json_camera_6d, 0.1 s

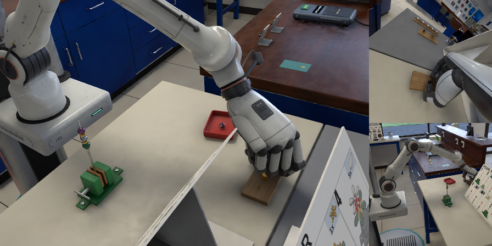R 195 103 768, 10 80 59, 65 40 -65, 11, tips 24 44 155, 25 90 156, 9 62 105, -14 57 94, -30 55 85. Camera 579, -8 -79 -61
{"arm": {"position": [0.195, 0.103, 0.768], "rotation": [0.756, -0.447, 0.479, 0.647, 0.397, -0.651], "gripper": 0.011, "thumb": [0.024, 0.044, 0.155], "index": [0.025, 0.090, 0.156], "middle": [0.009, 0.062, 0.105], "ring": [-0.014, 0.057, 0.094], "little": [-0.030, 0.055, 0.085]}}

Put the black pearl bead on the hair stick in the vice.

{"arm": {"position": [0.195, 0.103, 0.768], "rotation": [0.755, -0.447, 0.479, 0.647, 0.396, -0.651], "gripper": 0.008, "thumb": [0.025, 0.047, 0.155], "index": [0.025, 0.088, 0.156], "middle": [0.009, 0.062, 0.106], "ring": [-0.014, 0.057, 0.093], "little": [-0.030, 0.055, 0.085]}}
